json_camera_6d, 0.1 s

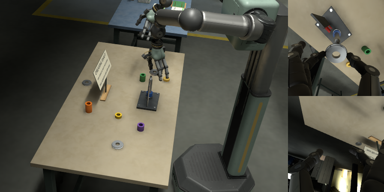R -27 -413 2191, -65 58 49, 25 78 -58, 64, tips 0 -42 145, 23 102 130, 0 40 147, -23 102 130. L 59 -138 1954, -5 80 59, -59 -50 63, 50, tips 0 35 145, 23 -78 144, 0 -32 146, -23 -78 144. Base. Camera 2065, 7 -81 -58
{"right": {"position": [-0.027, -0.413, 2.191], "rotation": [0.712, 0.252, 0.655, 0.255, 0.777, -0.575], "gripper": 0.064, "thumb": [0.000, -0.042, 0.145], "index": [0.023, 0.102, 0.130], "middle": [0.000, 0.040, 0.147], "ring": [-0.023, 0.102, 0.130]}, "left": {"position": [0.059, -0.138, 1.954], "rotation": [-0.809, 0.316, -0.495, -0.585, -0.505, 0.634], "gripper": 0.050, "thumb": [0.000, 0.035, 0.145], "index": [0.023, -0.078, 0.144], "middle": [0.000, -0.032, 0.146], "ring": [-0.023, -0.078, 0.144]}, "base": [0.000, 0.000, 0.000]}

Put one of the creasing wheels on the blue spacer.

{"right": {"position": [-0.028, -0.412, 2.191], "rotation": [0.712, 0.250, 0.656, 0.255, 0.778, -0.574], "gripper": 0.063, "thumb": [0.000, -0.042, 0.145], "index": [0.023, 0.102, 0.130], "middle": [0.000, 0.040, 0.146], "ring": [-0.023, 0.102, 0.130]}, "left": {"position": [0.041, -0.130, 1.945], "rotation": [-0.809, 0.315, -0.496, -0.586, -0.505, 0.634], "gripper": 0.035, "thumb": [0.000, 0.021, 0.142], "index": [0.023, -0.078, 0.144], "middle": [0.000, -0.010, 0.140], "ring": [-0.023, -0.078, 0.144]}, "base": [0.000, 0.000, 0.000]}
